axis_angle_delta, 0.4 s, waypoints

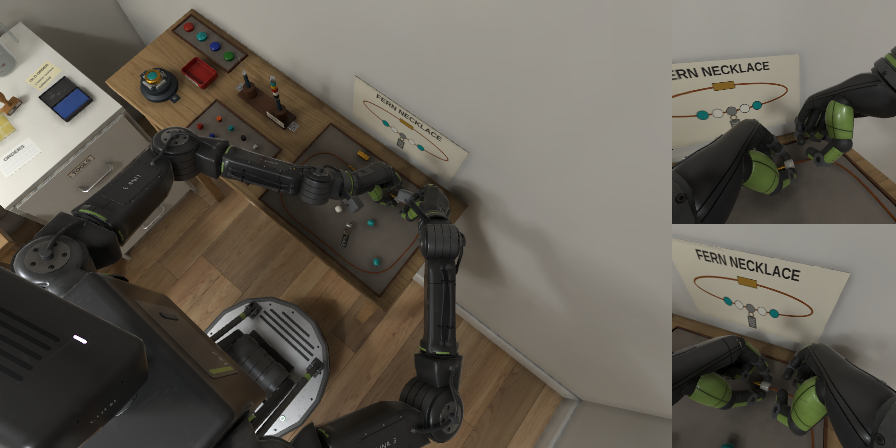R 597 -101 936, -5 47 -88, 100 0 -6, 6, tips 17 32 106, 18 62 108, 6 44 74, -10 41 66, -21 39 60. L 595 -67 928, 20 -59 -79, -97 1 -25, 4, tips 16 -32 124, 16 -58 126, 6 -44 67, -10 -41 60, -21 -41 54. Base. Camera 244 -186 1795, 23 20 -95, 65 -76 -1

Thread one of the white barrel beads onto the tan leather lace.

right position: -0.1 -4.4 0.6; rotation: 0.02 0.96 0.29 0.2; gripper: 0.7; thumb: 0.0 0.0 0.0; index: 0.0 0.0 0.0; middle: 0.0 0.0 0.0; ring: 0.0 0.0 0.0; little: 0.1 0.0 0.0
left position: 0.0 -3.2 -0.7; rotation: -0.26 0.95 -0.17 9.1; gripper: 0.0; thumb: 0.0 -0.5 -0.1; index: 0.0 0.6 -0.2; middle: 0.0 0.0 -0.1; ring: 0.0 0.0 0.0; little: 0.0 0.0 0.0
base: 0.0 0.0 0.0
